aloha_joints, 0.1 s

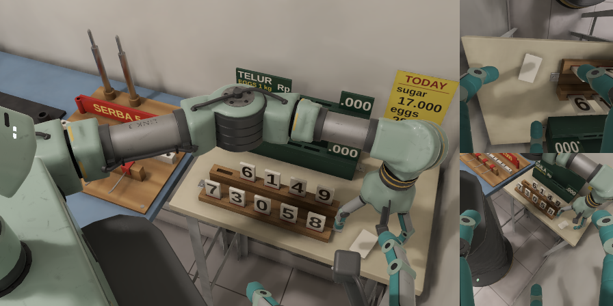R joints 24 131 -4 136 -22 49 -139, 298 -210 414, 32 68 -66, 79 -58 -21, 142, tips 0 -82 147, 71 41 147, -71 41 147. L joints 88 -8 -89 45 122 -116 69, 589 -48 117, 0 12 -99, -92 39 5, 105, tips 0 64 147, 52 -30 147, -50 -29 147. Torso joints 368. Base. Camera 131 -311 836, 33 59 -74, 84 -54 -5
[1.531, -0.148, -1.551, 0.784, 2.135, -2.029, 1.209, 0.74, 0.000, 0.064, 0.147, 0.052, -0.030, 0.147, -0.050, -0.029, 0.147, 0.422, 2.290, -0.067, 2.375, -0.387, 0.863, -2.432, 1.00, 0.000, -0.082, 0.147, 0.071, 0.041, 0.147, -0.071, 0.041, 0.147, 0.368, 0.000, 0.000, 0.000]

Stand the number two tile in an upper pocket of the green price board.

[1.532, -0.202, -1.568, 0.742, 2.126, -2.108, 1.085, 0.62, 0.000, 0.057, 0.147, 0.042, -0.024, 0.147, -0.040, -0.023, 0.147, 0.422, 2.290, -0.066, 2.375, -0.387, 0.863, -2.432, 1.00, 0.000, -0.082, 0.147, 0.071, 0.041, 0.147, -0.071, 0.041, 0.147, 0.368, 0.000, 0.000, 0.000]
